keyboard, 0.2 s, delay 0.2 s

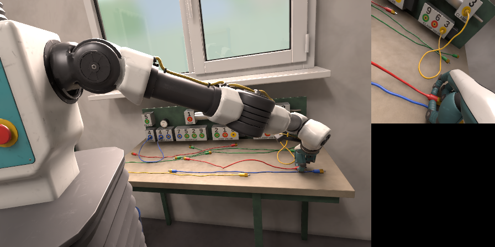R 376 481 743, -8 100 3, 35 0 94, 2, tips 17 34 106, 20 56 109, 6 45 62, -10 43 55, -23 42 51. Base. Camera 478, -4 29 96, 99 14 0

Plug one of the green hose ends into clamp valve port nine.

> z7 thumb -1 -14 5 index -3 18 4 middle 0 1 6 ring 0 -1 7 little 1 -2 7
